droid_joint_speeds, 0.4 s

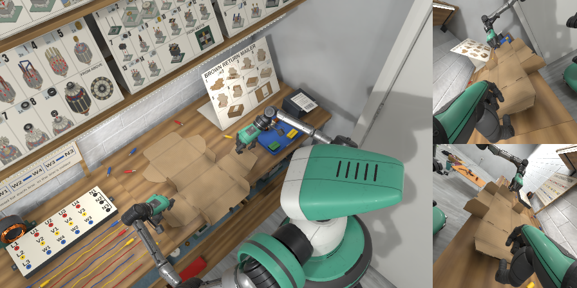R joints 43 46 -32 83 95 -76 -67, 523 -225 54, 4 13 -99, 18 97 14, 18, tips 16 24 106, 17 69 108, 6 44 74, -10 41 66, -21 39 60. L joints 37 35 -15 83 81 -88 -68, 523 227 54, 3 -13 -99, -17 98 -14, 17, tips 16 -24 105, 17 -69 107, 6 -43 74, -10 -40 66, -21 -39 60. Torso joints 236. Base. Camera -110 576 1410, 44 -43 -79, -69 -73 1

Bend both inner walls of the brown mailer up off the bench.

[0.06, -0.07, -0.05, 0.15, -0.10, 0.02, 0.23, 0.89, 0.001, 0.006, -0.002, 0.000, 0.000, 0.000, 0.000, 0.000, 0.000, 0.000, 0.000, 0.000, 0.000, 0.000, 0.000, 0.03, -0.08, -0.07, 0.16, -0.07, 0.03, 0.22, 0.89, 0.003, -0.006, -0.003, 0.000, 0.000, 0.000, 0.000, 0.000, 0.000, 0.000, 0.000, 0.000, 0.000, 0.000, 0.000, 0.000, 0.000, 0.000, 0.000]
